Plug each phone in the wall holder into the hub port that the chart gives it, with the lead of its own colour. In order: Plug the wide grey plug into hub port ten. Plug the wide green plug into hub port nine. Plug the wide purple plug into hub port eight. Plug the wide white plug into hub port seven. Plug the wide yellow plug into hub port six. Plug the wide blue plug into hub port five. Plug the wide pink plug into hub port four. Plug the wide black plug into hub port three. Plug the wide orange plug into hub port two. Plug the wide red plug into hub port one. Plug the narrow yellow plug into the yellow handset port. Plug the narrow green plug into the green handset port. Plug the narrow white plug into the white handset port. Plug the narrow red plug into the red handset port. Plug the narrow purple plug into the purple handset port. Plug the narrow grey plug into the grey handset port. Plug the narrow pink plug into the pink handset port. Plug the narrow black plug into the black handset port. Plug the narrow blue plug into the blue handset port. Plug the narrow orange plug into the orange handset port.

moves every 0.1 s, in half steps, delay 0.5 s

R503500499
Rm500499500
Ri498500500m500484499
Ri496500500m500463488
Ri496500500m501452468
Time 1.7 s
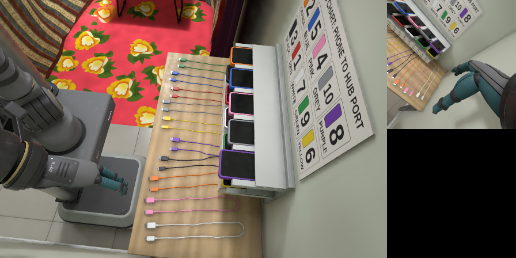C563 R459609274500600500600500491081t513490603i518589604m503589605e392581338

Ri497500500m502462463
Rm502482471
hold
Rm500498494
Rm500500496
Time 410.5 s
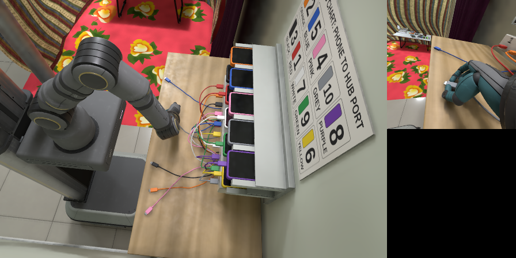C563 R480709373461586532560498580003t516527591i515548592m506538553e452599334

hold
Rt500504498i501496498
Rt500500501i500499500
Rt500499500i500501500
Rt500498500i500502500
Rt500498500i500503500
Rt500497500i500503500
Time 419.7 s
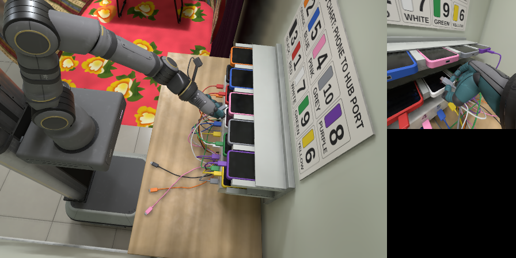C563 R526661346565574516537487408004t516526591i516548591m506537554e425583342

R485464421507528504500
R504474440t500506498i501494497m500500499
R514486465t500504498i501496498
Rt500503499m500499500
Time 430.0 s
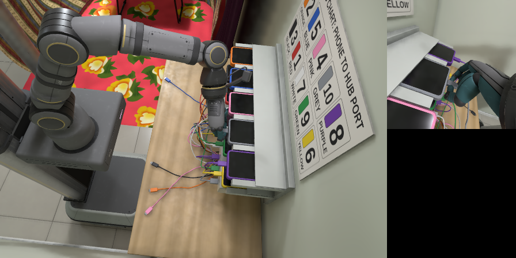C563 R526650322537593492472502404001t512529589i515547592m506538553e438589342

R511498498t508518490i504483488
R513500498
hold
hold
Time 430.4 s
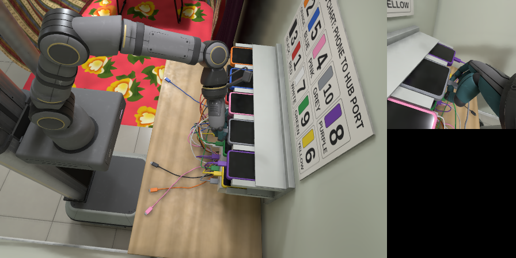C563 R526650322537593492472502404001t512529589i515547591m506538553e439589342

R513498498
hold
Rt505518490
hold
R513500498
R511500498
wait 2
R507500498t504509496i502490494
R503500497t501500500i500499500
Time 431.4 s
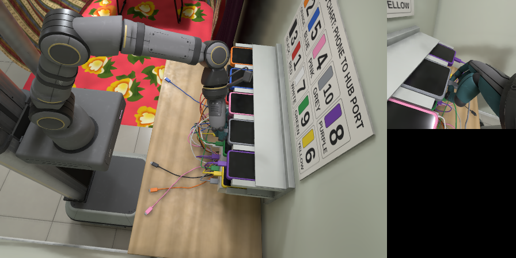C563 R527650322537593491472502404001t510529589i515548592m506538553e439589342

R503500499t500499500i500501500
R503498499t500499500i500501500
R501494498t501498499i500502499
R498488499t501497500i500502499
R492482499t502493502i499507499m500499503
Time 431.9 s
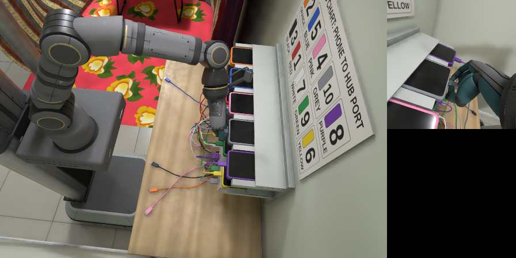C563 R527650322537592491472502404001t509529589i515548592m506538553e439589342

R481476500t503494502m500500505
R458472500t504498501i500504500m500500506
R429468499499496502500i500501500m500500505
R398474496492484512500m500500504
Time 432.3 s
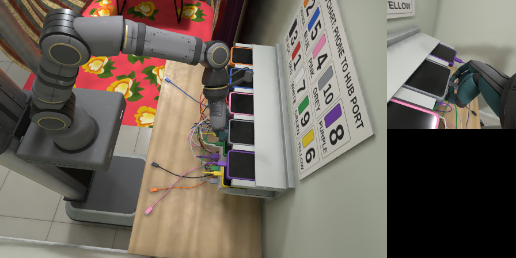C563 R527650322537592492472502404004t509527589i515550592m506538553e439589342

R377484489484472522500t501501500m500499503
R374504480474460533500
R385522467469452542500m500500502
R406540455465450547500
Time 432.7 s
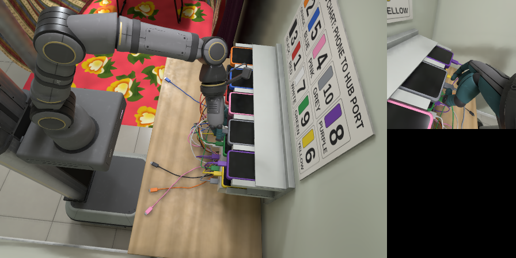C563 R524646322537593492472502404013t512521591i514556591m506537557e436588341

R425552442463450551500
R446562431465452552500
R460572419467452554500
R476582405469454553500
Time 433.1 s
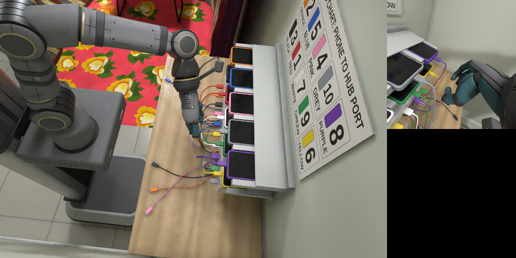C563 R506643321530595489485493401011t514523590i514556591m506537561e418582339

R487592396472456552500
R499596387477462547500
R506600384485466543500
R509602382491472537500
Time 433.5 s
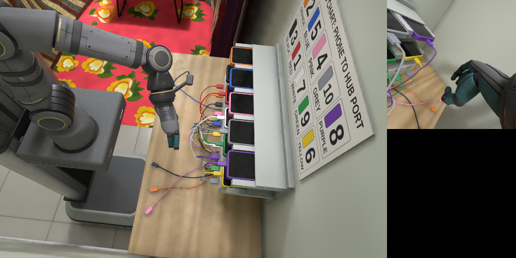C563 R491651313508597476519475405011t514523590i514556591m506537563e409581337

R505604387499476534500
R477602412505478527500
R447598444511482525500
R419584489511486517500
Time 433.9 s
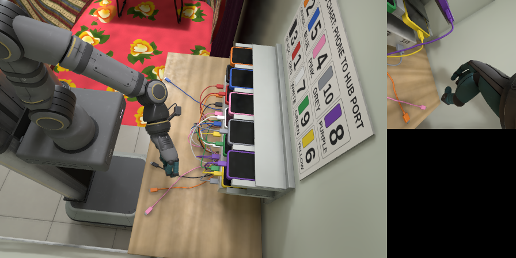C563 R487665296487591460550471418011t514523590i514556591m506537563e415581337

R410570522509492511500
R428562532507496504500
R453556526
R478540514
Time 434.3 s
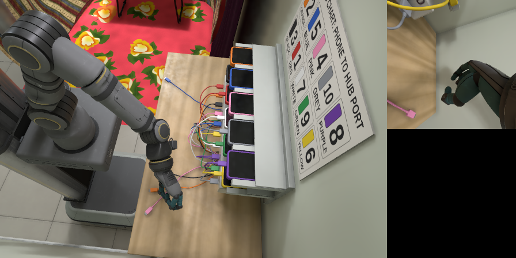C563 R486682278475586455567482428011t514523590i514556591m506537563e430585333

R492522506
hold
hold
hold
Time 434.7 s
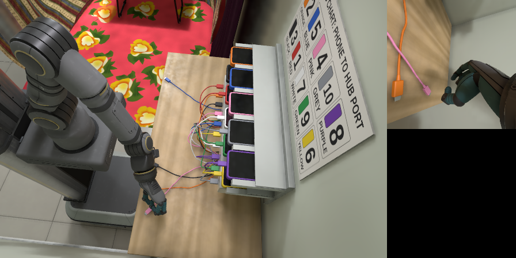C563 R472695278471586458572491431011t514523590i514556591m506537563e433586332

R501512490500502500500
R504526482500504500500
R505540480500506500500
R505544487
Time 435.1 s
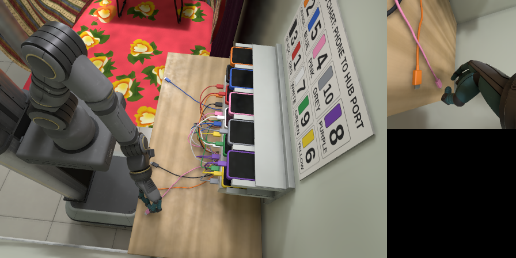C563 R470700280471586459572492431011t514523590i514556591m506537563e436588331

R502538494
R501528498
R501516498
hold
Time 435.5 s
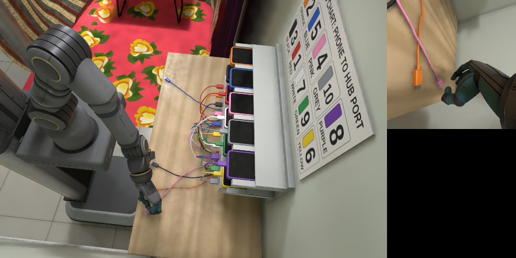C563 R470703279470586459571492430011t514523590i514556591m506537563e438589331

hold
Rt501499501
hold
Rt502499501
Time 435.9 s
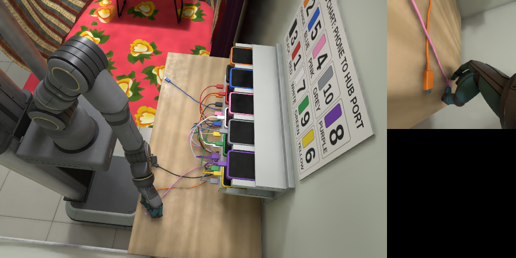C563 R470709278470586460570492429011t514523590i514556591m506537563e445594329

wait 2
R501504498t502504501i501495500
Rt501504501i500495500
R501502498
R501498498i500495500
R501492498i501495500
R501486498t502502500
R501480498t501499499i500499499
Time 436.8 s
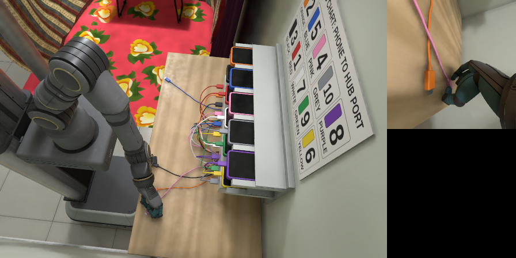C563 R470709278470586460570492429011t513523590i515556591m506537563e446594329

R500476500t500502498i500497498m500500498
R500474500t500503498m500500497
R500474500t500502499i500498499
Rt500503499i500497499m500500497
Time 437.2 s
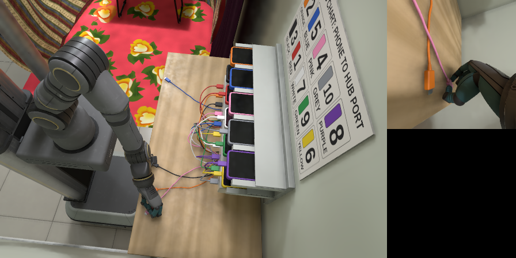C563 R470709278470586460570492429004t514526591i515550592m506537563e446594329

Rm500500497
hold
Rt500504499m500500497
hold
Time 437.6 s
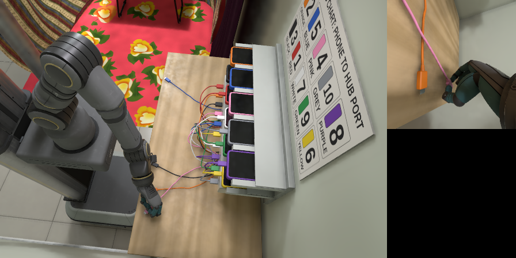C563 R470705278470586460570491429004t514526590i515548591m506537561e442592330

hold
R511484498502502501500
R525470496504504501500
R541458497508506503500
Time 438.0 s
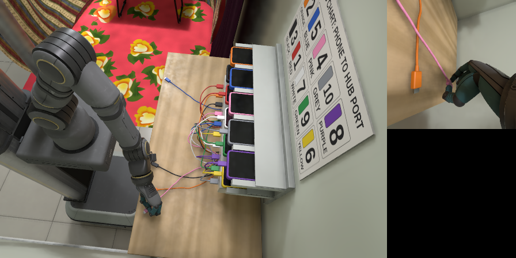C563 R470703278470586460570491429004t514526590i515548592m506537558e440590330

R551454507509510503500
R549452530513514505500
R539454558517518506500
R522460584517520506500
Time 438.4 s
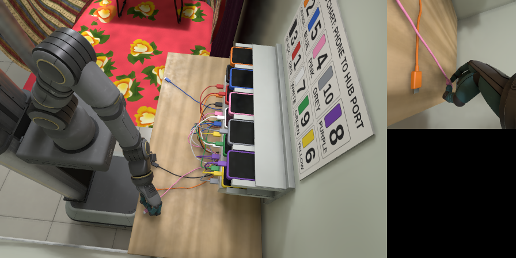C563 R470703278470586460570492429004t514527590i515549592m506537556e440590330

R505468601518520504500i501495498m500500499
R494476610514520503500t501504499m500500498
R484482615509518503500t501505498i501494497
R481486616506518502500t501506498i501494497
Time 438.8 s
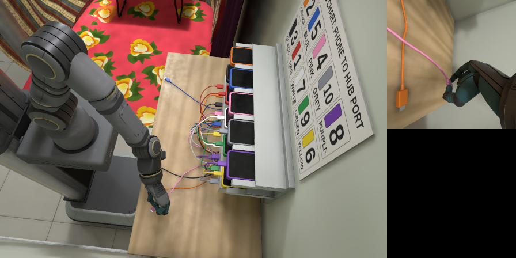C563 R477695279466588466566496425003t514527590i515549592m506537556e436588332

R477488615504518501500t501507497i502493496m500501499
R477490615500518500500t501508497i502492496
R477492615497518501500
R481496616493518502500
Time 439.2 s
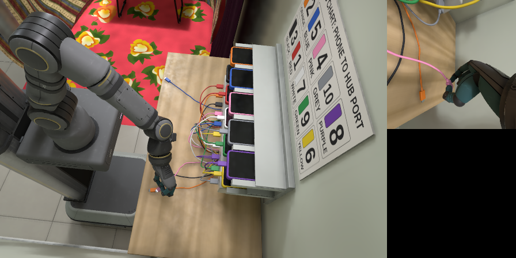C563 R480689294462590478558504419003t514527590i515548592m506537555e431585335

R483500617491520501500t501508497
R487506616489520501500
R490512615489520502500
R499524614487518502500
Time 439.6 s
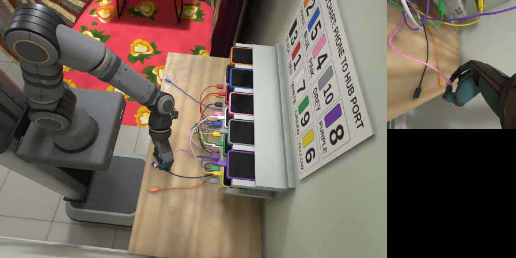C563 R477687314460590484550507413004t514527590i517548592m506538553e428584338

R506536610485518501500e568554566
R519554599485516501500
R528568584487514502500
R531578564491510501500
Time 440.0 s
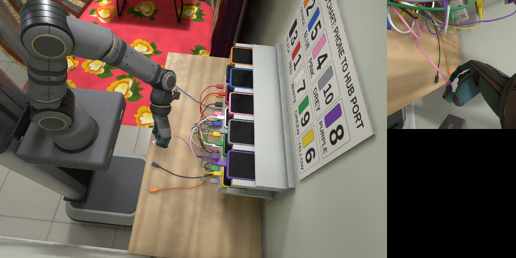C563 R475687333458589484540503408003t514527590i517548592m506538553e431586344

R527580543
R519568524
R511552510
R506530502
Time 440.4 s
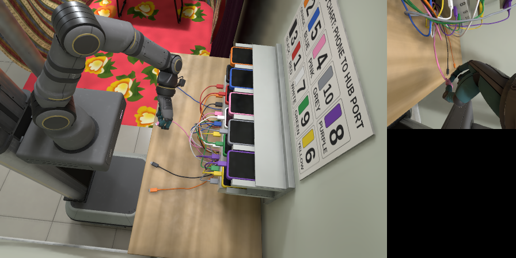C563 R476692352455587481531495405003t514527590i517548592m506538553e443594353

hold
R501504498t501506498i500494497m500500499
Rt501504499i499496498
Rm500499501
